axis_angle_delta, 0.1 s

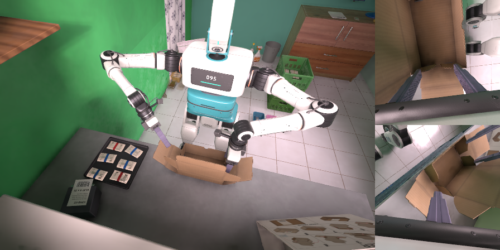R 427 -126 122, 18 57 -80, 62 57 54, 0. L 421 167 86, 2 -8 -100, -100 -7 -1, 89. Base. Camera 906 124 878, -63 -20 -75, -32 95 2

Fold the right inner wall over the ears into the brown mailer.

right position: 0.4 -4.1 -0.1; rotation: -0.17 -0.55 0.82 15.3
left position: -0.2 0.1 -1.0; rotation: 0.19 0.98 -0.04 0.8; gripper: 8.9
base: 0.0 0.0 0.0
